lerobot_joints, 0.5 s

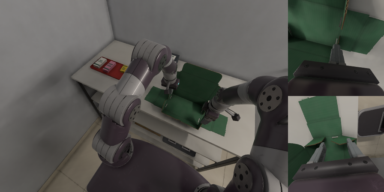R joints -12 22 16 109 -3 26 -76, 439 -115 96, 12 0 -99, -99 0 -12, 68. L joints -5 29 25 86 15 31 -7, 521 120 79, 16 -14 -98, 2 99 -14, 0. Torso joints 676. Base. Head 29 54. Camera 4 34 721, 51 28 -81, 48 -88 0
{"right_j1.pos": -11.8, "right_j2.pos": 22.1, "right_j3.pos": 16.5, "right_j4.pos": 109.2, "right_j5.pos": -2.9, "right_j6.pos": 25.6, "right_j7.pos": -75.8, "right_grip.pos": 72, "left_j1.pos": -4.9, "left_j2.pos": 29.3, "left_j3.pos": 24.7, "left_j4.pos": 86.3, "left_j5.pos": 14.7, "left_j6.pos": 30.6, "left_j7.pos": -7.5, "left_grip.pos": 0, "t1.pos": 675.5, "forward.pos": 0.0, "left.pos": 0.0, "turn_left.pos": 0.0, "pan.pos": 28.6, "tilt.pos": 54.4}

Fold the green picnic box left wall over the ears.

{"right_j1.pos": -9.9, "right_j2.pos": 33.9, "right_j3.pos": 12.6, "right_j4.pos": 94.9, "right_j5.pos": -0.6, "right_j6.pos": 36.1, "right_j7.pos": -79.6, "right_grip.pos": 72, "left_j1.pos": -5.0, "left_j2.pos": 30.0, "left_j3.pos": 24.6, "left_j4.pos": 85.7, "left_j5.pos": 14.6, "left_j6.pos": 30.6, "left_j7.pos": -7.4, "left_grip.pos": 0, "t1.pos": 674.7, "forward.pos": 0.0, "left.pos": 0.0, "turn_left.pos": 0.0, "pan.pos": 28.6, "tilt.pos": 54.5}
